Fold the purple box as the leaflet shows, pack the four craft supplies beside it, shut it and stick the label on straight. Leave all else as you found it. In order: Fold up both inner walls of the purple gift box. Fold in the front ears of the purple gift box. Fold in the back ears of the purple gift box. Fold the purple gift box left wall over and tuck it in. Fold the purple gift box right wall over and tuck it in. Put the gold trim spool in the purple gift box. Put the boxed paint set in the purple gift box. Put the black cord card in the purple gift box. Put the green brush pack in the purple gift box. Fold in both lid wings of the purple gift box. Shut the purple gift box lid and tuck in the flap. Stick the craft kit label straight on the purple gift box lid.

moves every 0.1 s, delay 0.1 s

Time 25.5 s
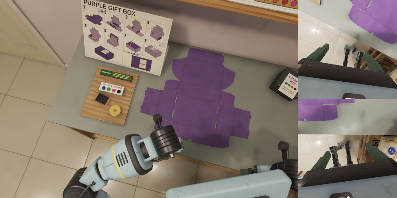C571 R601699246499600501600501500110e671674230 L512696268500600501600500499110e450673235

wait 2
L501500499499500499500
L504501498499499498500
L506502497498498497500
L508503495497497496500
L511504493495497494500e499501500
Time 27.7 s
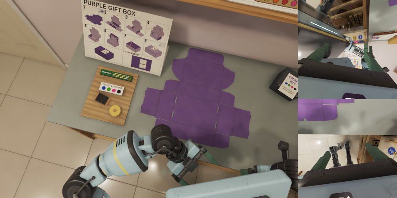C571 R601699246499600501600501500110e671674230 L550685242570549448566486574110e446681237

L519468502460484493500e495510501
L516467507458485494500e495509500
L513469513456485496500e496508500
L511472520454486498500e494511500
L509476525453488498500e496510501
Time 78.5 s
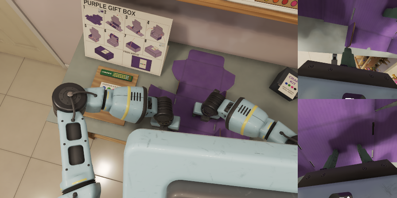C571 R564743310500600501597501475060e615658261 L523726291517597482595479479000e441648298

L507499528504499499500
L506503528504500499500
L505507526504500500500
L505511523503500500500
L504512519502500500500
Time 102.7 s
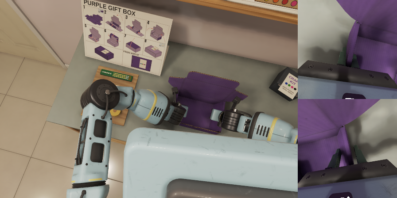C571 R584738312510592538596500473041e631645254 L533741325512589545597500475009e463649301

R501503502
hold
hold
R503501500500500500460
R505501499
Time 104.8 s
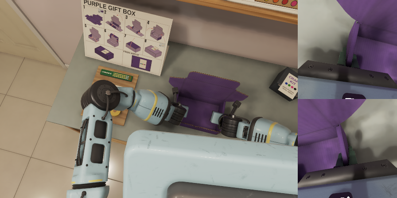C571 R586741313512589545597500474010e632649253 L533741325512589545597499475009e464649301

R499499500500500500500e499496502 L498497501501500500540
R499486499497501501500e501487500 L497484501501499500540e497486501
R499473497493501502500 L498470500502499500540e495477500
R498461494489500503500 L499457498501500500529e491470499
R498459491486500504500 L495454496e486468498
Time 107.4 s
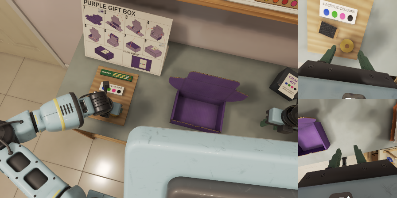C571 R616694289500600500596500474040e655622226 L460726316506598520596500474068e397643267

hold
L500513502
L501526503500499500500
L501529502
L501525501
L500519500
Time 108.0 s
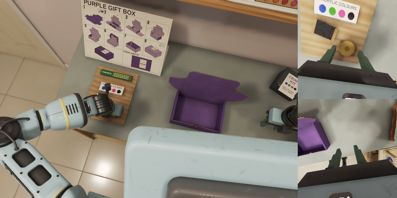C571 R616694289500600500596500474040e655622225 L461734317506598520597500474068e399645270

L500513500
L500507500
hold
hold
hold
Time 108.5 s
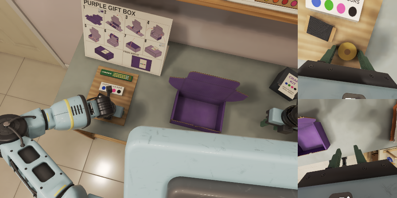C571 R616694289500600500596500474040e655622225 L461740317506598520597500474068e401647272

L500500500500500500460
R500500500 L500500500500500500460
L500500500500500500460
L500500500500500500460
L500500500500500500490
L500500500500500500490
L500500500500500500490
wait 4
L502486499
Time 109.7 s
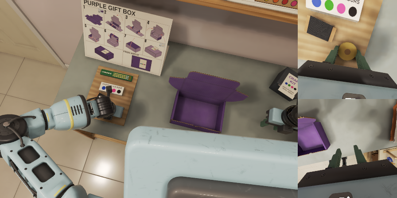C571 R616694289500600500596500474040e655622225 L461740317506598520597500474053e401647272

L504471499
L511461500
L520459501e504486505
L537467502e520487522
L553479504e535490536
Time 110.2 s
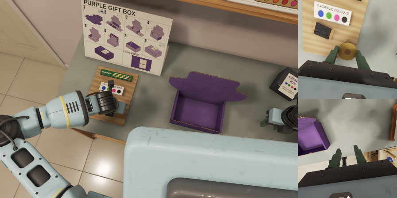C571 R616694289500600500596500474040e655622225 L467723317506598521597500475053e400643271

L561489504e545493541
L563491505e550494539
L563493504e554496535
L563494503e556498530
L564495503e558499525
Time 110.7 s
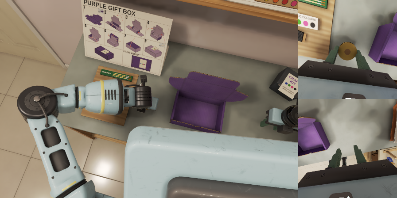C571 R616694289500600500596500474040e655622226 L501717319505598520597500474053e424638291

L564498502e559502520
L564499502e560503515
L564500501e560505510
L563501501e560507505
L558504502e556508501
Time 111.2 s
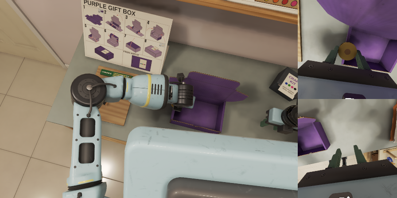C571 R616694289500600500596500474040e655622226 L536716320505598520597500475053e457639301

L540516507
L520528512
L506534511
L500537505
L499535501e505519497
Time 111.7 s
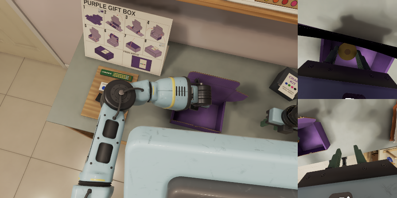C571 R616694289500600500596500474040e655622225 L551729324505598520597500475053e477648301

L499531500e505515497
L499523500
L499516500
L499507501
hold
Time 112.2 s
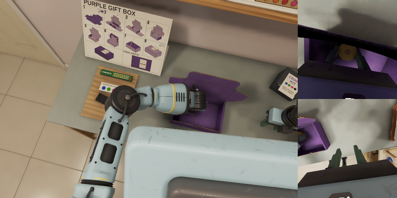C571 R616694289500600500596500474040e655622225 L551742324505598520597500474053e479656299

hold
L500500500500500500512
hold
hold
hold
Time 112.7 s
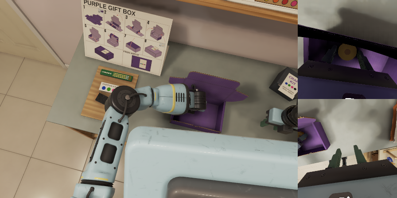C571 R616694289500600500596500474040e655622225 L551742324506598520597500474065e479657299

L499492499
L499478497
L499463495
L498452493e490469504
L487452493499503501500e481467504
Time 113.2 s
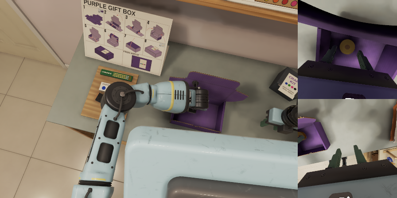C571 R616694289500600500596500474040e655622225 L551730322506598521597500474065e477652300

L470461494499510502500e465473504
L453477497498517502500e450482502
L441490499497521502500e441489497
L436498501498523503500e439493492
L435502502498524504500e439496487
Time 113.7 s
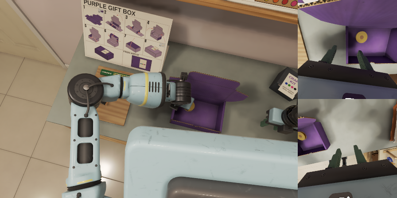C571 R616694289500600500596500474040e655622225 L528715320508598517586502450065e455639301

L436504505497525504500e444499484
L437505512497527504500e449500481
L439509517497529504500e458503481
L443510522497530504500e467503483
L445512525497531504500e475505486
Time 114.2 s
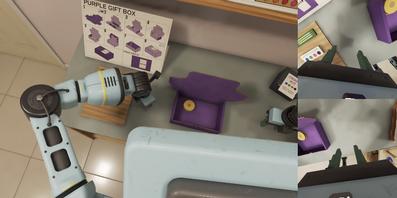C571 R616694289500600500596500474040e655622225 L494718326507599509550504414065e426638292

L446512526498531504500e480506488
L446511527498531504500e486505491
L446511526498531505500e491506494
L451510524498528504500e495506496
L461508519498523503500
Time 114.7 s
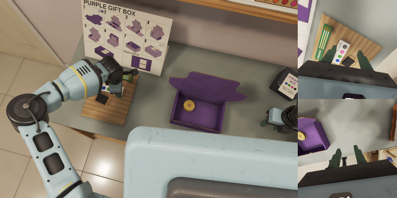C571 R616694289500600500596500474040e655622225 L465724340502600501495501400065e416641286

L474505513499515502500
L489503505500507501500
hold
hold
hold
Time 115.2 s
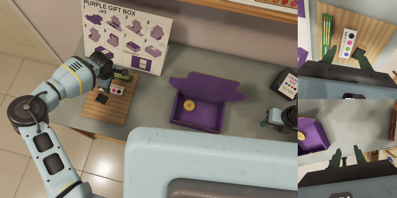C571 R616694289500600500596500474040e655622225 L456726345501600500476500403065e415643286

L505512499500500501492
L509524498
L508529498500501500500
L504526499
L501520499
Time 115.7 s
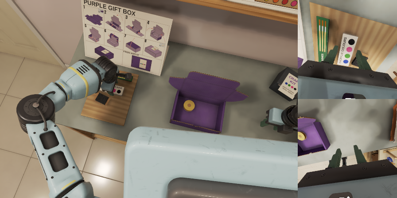C571 R616694289500600500596500474040e655622225 L458736344500600500476500403057e418647287

L500513499e504503503
L500507500
hold
hold
hold
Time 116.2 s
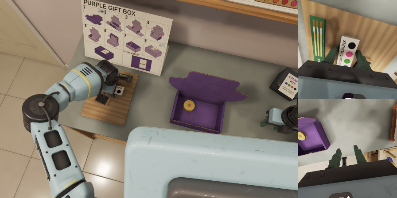C571 R616694289500600500596500474040e655622225 L459741344500600500476500403056e420649289

L500500500500500500460
L500500500500500500460
L500500500500500500460
L500500500500500500490
L500500500500500500490
L500500500500500500490
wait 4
L501486500
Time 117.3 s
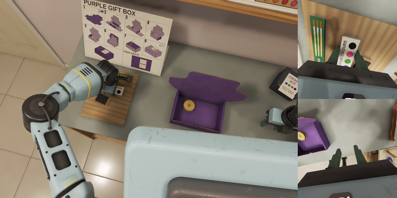C571 R616694289500600500596500474040e655622225 L459741344500600500476500403044e420649289

L504471499
L510460497
L518458492
L533467484e503483502
L547480477e511487507
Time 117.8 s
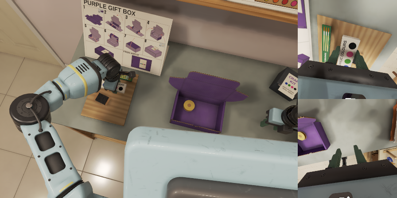C571 R616694289500600500596500474040e655622225 L465724341500600501476501403044e417643287

L554488473e519491512
L556491471e524494514
L557492471e529495515
L557493472e533495515
L558495474500501499500e537497515
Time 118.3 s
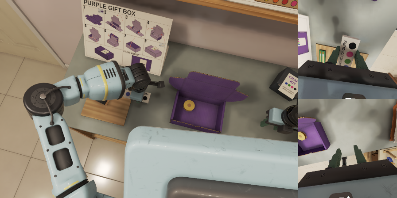C571 R616694289500600500596500474040e655622225 L495718326500600500476500403044e428638293

L560496477e544499515
L561498480e549500514
L561498483e553501511
L561499484e556504508
L562499485e557504503
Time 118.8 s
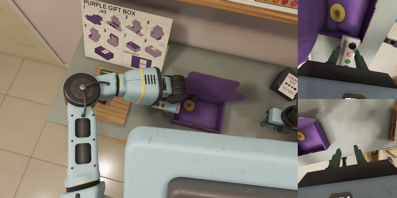C571 R616694289500600500596500474040e655622226 L528716315500600500475500403044e453637301

L562501485e558506499
L558502486e555507495
L539517490e539515495
L520529495e522519496
L505537498e511522497
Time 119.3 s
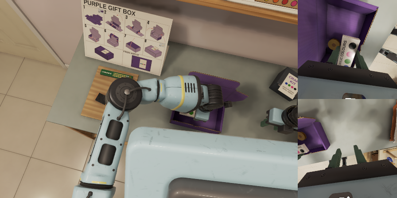C571 R616694289500600500596500474040e655622226 L556721308500600500475500403044e482641300

L500536500e506521497
L499535500e505521497
L499532500e505519497
L500523501
L500514500
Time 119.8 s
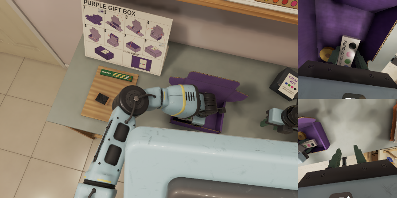C571 R616694289500600500596500474040e655622226 L556739308500600500475500403044e486653298

L499507499
hold
hold
L500500500500500500512
hold
hold
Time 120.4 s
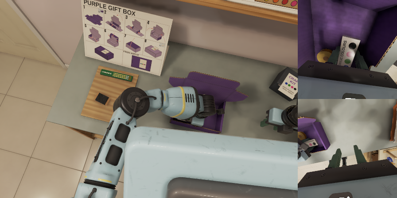C571 R616694289500600500596500474040e655622225 L556742308500600500475500403048e487656298

hold
L500498500
L500485501
L500470501
L500456501
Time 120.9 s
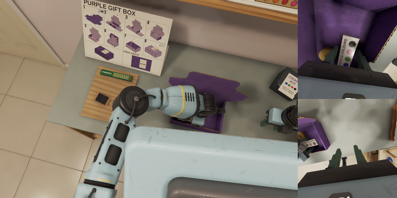C571 R616694289500600500596500474040e655622226 L556737308500600500475500403056e486654298

L496450501e490469505
L481456505499501500500e476469506
L463468509499502499500
L448483513499502498500
L440494515498502498500
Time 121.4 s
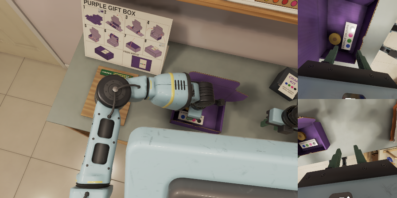C571 R616694289500600500596500474040e655622225 L545716311502600500473501404056e474640301

L438500515498503498500e438497496
L438501515499503498500e442496492
L438502515499503498500e442499487
L438504514498503498500e444503483
L438504514499503497500e449503480
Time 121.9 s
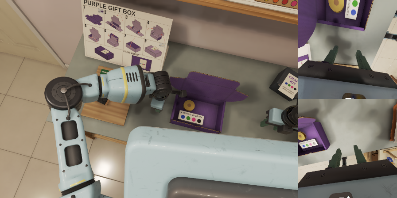C571 R616694289500600500596500474040e655622225 L511716319506600497468500405056e441638298

L438508513499503497500e451505477
L438509513498504497500e456506475
L438510512498504497500e462507475
L439510513499504497500e465506474
L439511512498504497500e471507476
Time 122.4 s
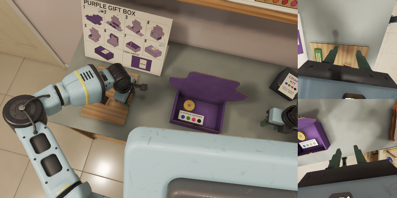C571 R616694289500600500596500474040e655622225 L477720326513599494461499408056e415641285

L439509513498504497500e476506478
L441509512499504497500e481505481
L450509509499503497500e486505485
L463505508500502498500e492503491
L481503504
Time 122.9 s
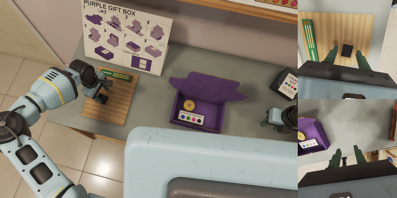C571 R616694289500600500596500474040e655622225 L447725332519598491455500411056e403644274

L495501501
L500500500500500500500
hold
hold
L501513500500500500504
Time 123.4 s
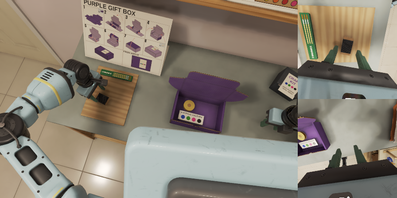C571 R616694289500600500596500474040e655622225 L444726332519598491455500411056e402645273

L502525499
L502529498
L501525499
L500520500
L500513500
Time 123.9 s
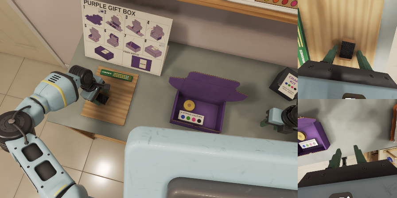C571 R616694289500600500596500474040e655622225 L444738332519598491455500411060e404649275

L500507500
hold
hold
L500500500500500500460
L500500500500500500460
L500500500500500500460
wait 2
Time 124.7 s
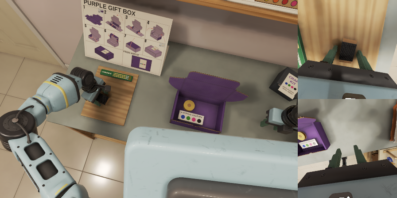C571 R616694289500600500596500474040e655622225 L444741332519598491455500411060e405650276

L500500500500500500460
L500500500500500500490
L500500500500500500490
L500500500500500500490
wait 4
L501486499
L504471499500499500500e494486496
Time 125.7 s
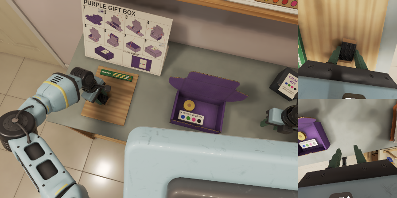C571 R616694289500600500596500474040e655622225 L444740332519598491455500411042e405650276

L510461499500496500500
L517459497499491500500
L528469495499483500500
L537483493500475501500
L542491492500471500500
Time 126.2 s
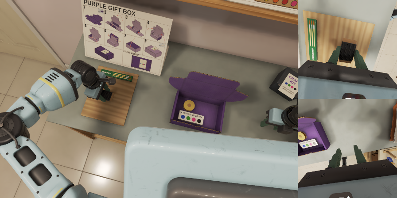C571 R616694289500600500596500474040e655622225 L454722330520598494473500404042e402644273

L542494492500470500500e508495509
L542496492500470500500e511494512
L542496492500470500500e513496513
L541496492500470500500e516496515
L540496492500470500500
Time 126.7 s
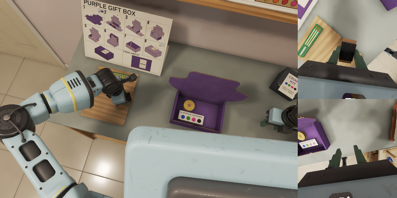C571 R616694289500600500596500474040e655622225 L477719326520598506529500404042e406641278

L540497492500470500500
L542496492500470500500
L546496492500470500500
L551496491501471499500e543496525
L556498491501475500500e552496526
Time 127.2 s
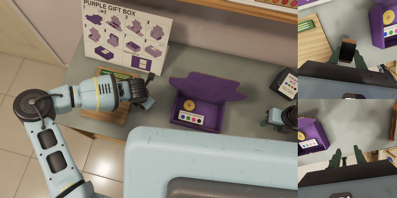C571 R616694289500600500596500474040e655622226 L501717321514598515576500435042e421640289

L559498493500480500500e557500523
L561499494500486500500e560503519
L562499495500491499500e560503513
L562501494500493499500e561505508
L562499495500493499500e561505503
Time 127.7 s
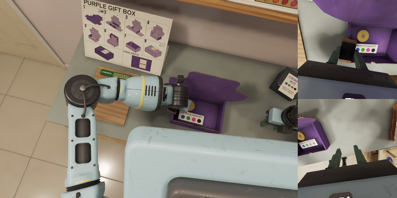C571 R616694289500600500596500474040e655622226 L534716318508598519591500459042e452640301

L561501494500493500500e562507499
L562500495501493500500e562507493
L561501495501493500500e562508488
L556504496500494499500e557510484
L537517501500496499500
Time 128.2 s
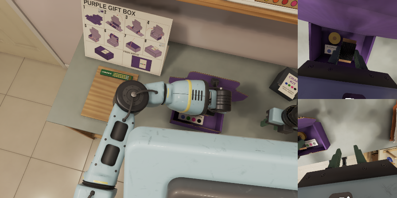C571 R616694289500600500596500474040e655622225 L567717315505598520596500472042e487644299

L517528506
L504536506
L500536503
L499534501
L499530500e506516495
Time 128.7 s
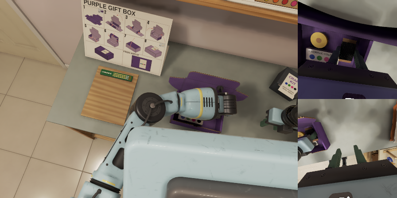C571 R616694289500600500596500474040e655622226 L575733316506598520597500475042e499655293

L499522500
L500515500
L500507500
hold
hold
L499502500500500500511
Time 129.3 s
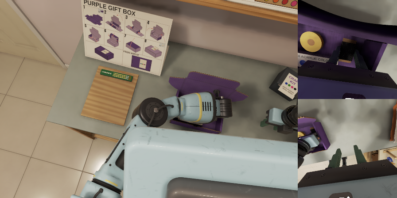C571 R616694289500600500596500474040e655622225 L575741316506598520597500474042e501661291

hold
hold
hold
L500497500
L500484499
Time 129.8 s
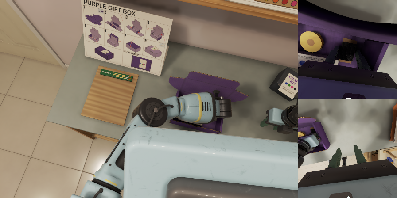C571 R616694289500600500596500474040e655622225 L575742316506598520597500474053e501661291

L500470498
L499456497e493472509
L494450496e489467510
L479456498499504501500e473469514
L460469501499509502500e457476516
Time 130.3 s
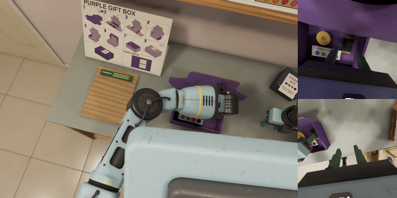C571 R616694289500600500596500474040e655622225 L573721315506598520596500473053e497650295

L445484504499513502500e444485516
L438494506498515502500e438489512
L434502506498515502500e436494507
L434500507498515502500e436494501
L434501506498515503500e438495496
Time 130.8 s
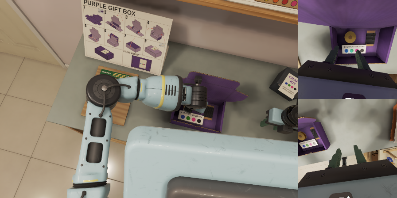C571 R616694289500600500596500474040e655622225 L541715317508598517587502450053e467641302

L435502507498515503500e440496491
L436503510498516503500e442498487
L438502516498519502500e447498484
L441506524498522503500e457501484
L446507533498525504500e469503486
